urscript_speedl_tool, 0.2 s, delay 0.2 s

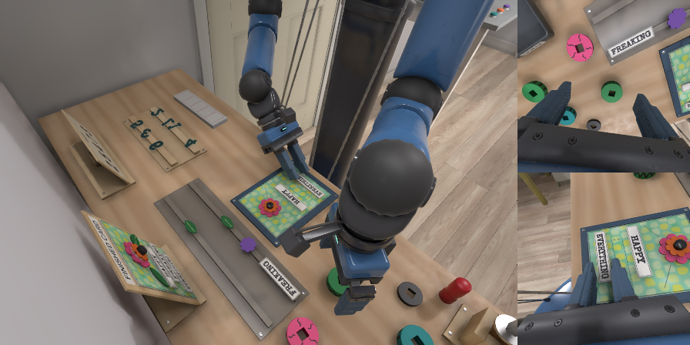R 109 526 479, 48 68 -55, -75 0 -66, 25. L 132 437 188, 0 100 -1, -6 0 100, 94. Camera 556, 2 74 67, 100 -3 0

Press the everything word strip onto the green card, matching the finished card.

speedl(in_tool([0.066, 0.004, 0.060, 0.00, 0.00, 0.00]), a=5) # right
rq_move(255) # right
speedl(in_tool([0.000, 0.000, 0.000, 0.00, 0.00, 0.00]), a=5) # left
rq_move(0) # left
